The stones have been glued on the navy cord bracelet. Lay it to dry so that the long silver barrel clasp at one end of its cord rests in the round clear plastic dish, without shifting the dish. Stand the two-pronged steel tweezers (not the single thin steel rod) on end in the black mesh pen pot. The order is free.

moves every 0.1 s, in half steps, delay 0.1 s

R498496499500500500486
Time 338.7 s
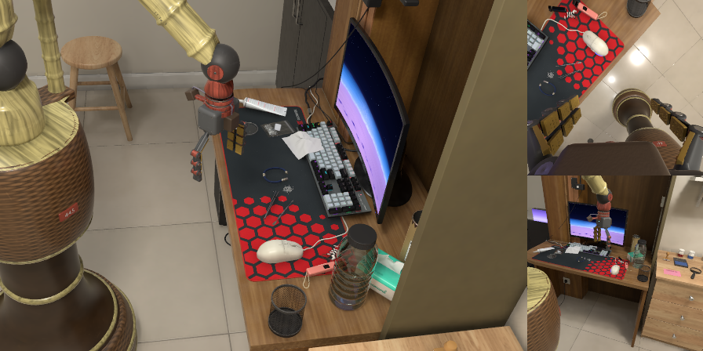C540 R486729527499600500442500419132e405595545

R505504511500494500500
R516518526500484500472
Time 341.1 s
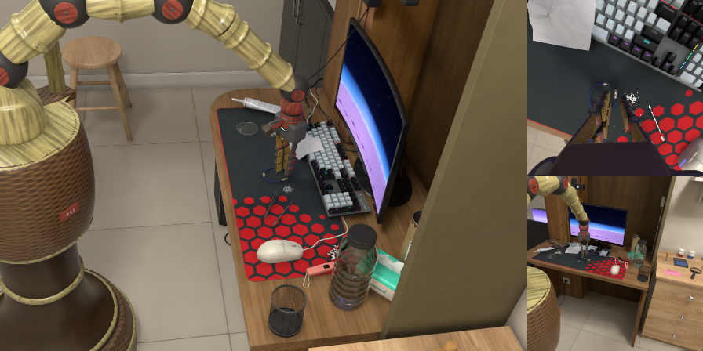C540 R534783593500600500560500420020e453647576

R498496501
R498500499500502500500
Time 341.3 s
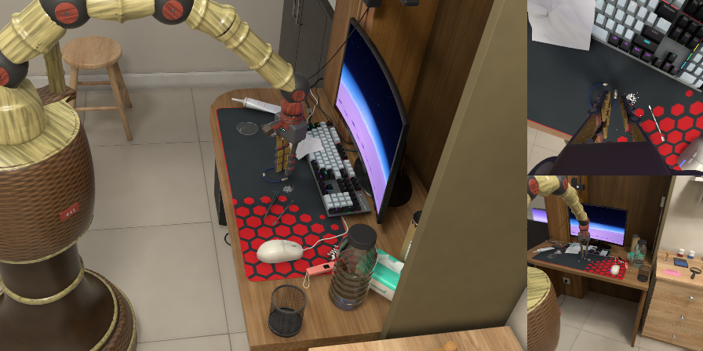C540 R534783593500600500560500420020e453648576

R498516499500508500500
R497532497500514500500
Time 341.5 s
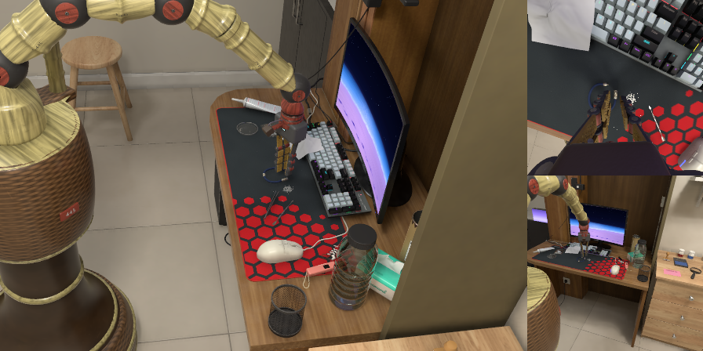C540 R535783593500600500559500419020e453648576

R497536497500514500500
R499526498499508498481
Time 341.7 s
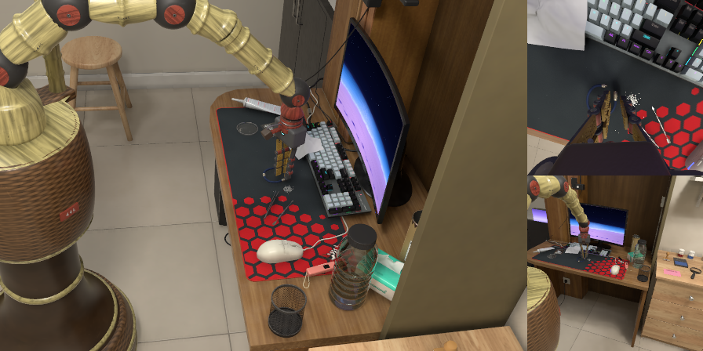C540 R534788593499600500555500416020e454651576

R498516499
R496508501
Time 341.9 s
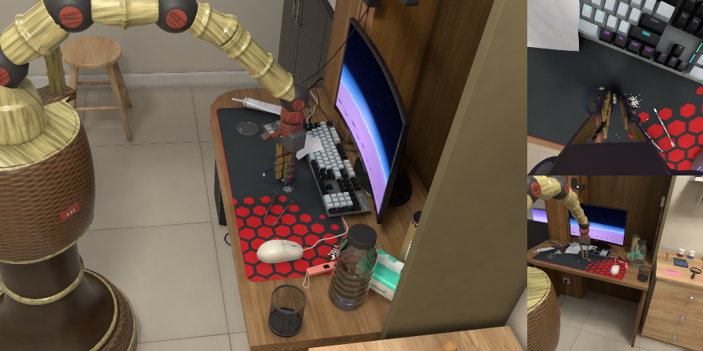C540 R535790593500600500553500415020e455653576

R496504499
hold
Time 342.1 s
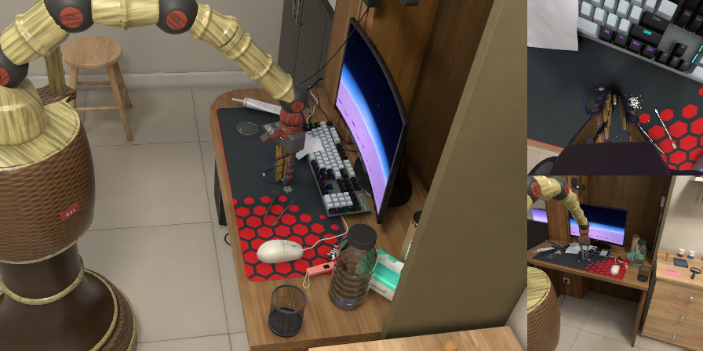C540 R535791593500600500553500415012e455654577

R498498499
hold
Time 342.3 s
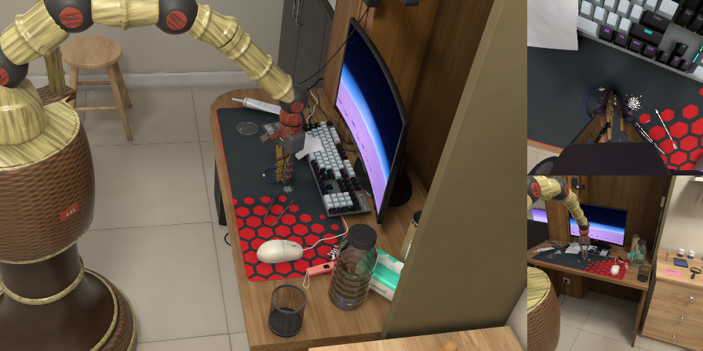C540 R535792593500600500553500415008e455654577

hold
R498474501
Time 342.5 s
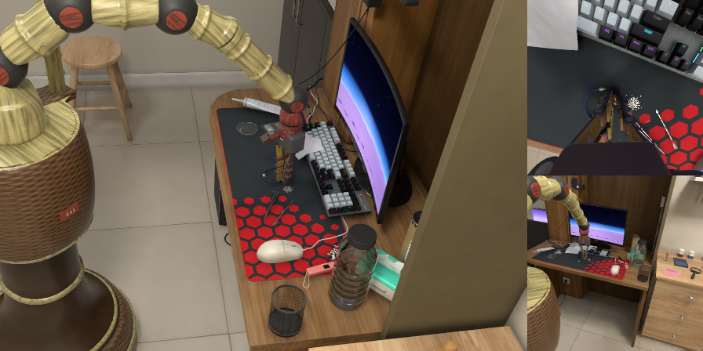C540 R535792593500600500553500415008e455654577

R498450499
R498434501
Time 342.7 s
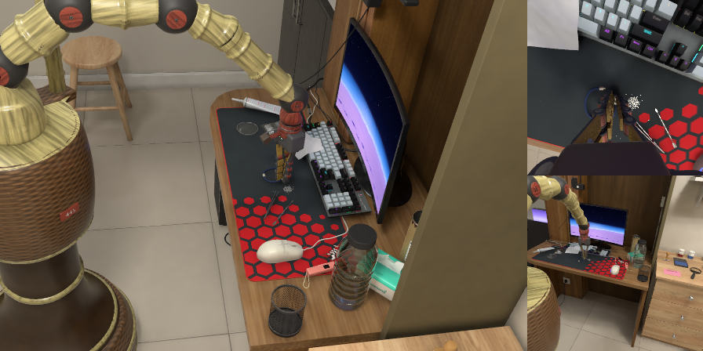C540 R535790593500600500553500415007e455653577

R496442499
R496464499
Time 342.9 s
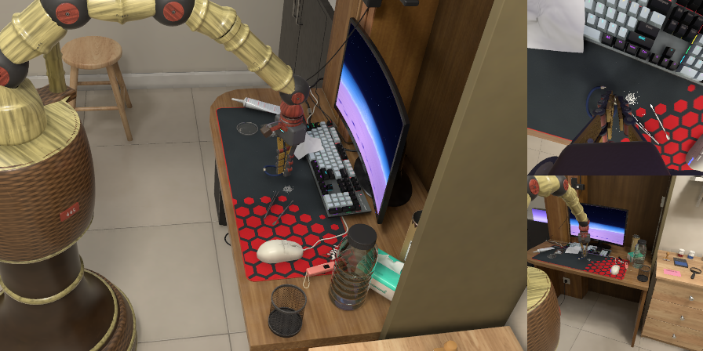C540 R535783593501600500553500415007e453649576

hold
R500496500
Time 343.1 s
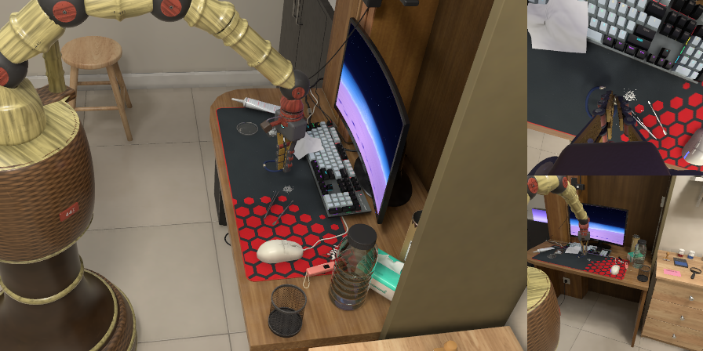C540 R534780593500600500553500415007e452646576

hold
hold
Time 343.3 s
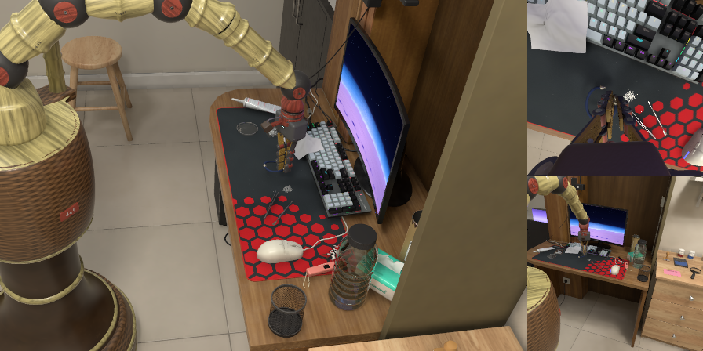C540 R535781593500600500553500415007e452646576

hold
R496494499
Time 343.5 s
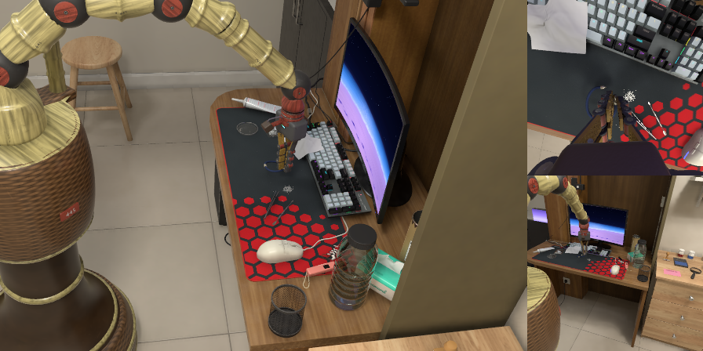C540 R535781593500600500553500415007e452646576

R494492500
R493492498
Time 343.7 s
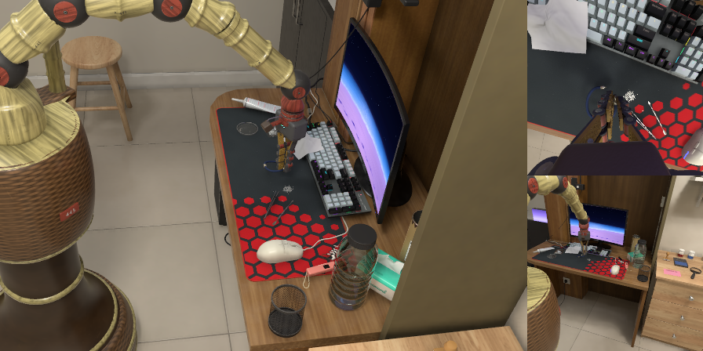C540 R535780593500600500553500415007e452646576

hold
hold
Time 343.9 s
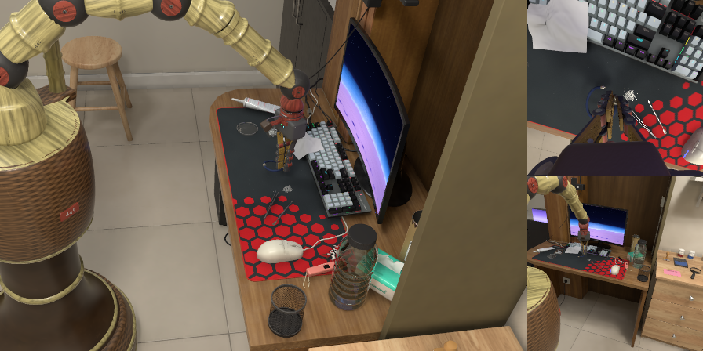C540 R534780593500600500553500415007e452645576

hold
hold
R488494522
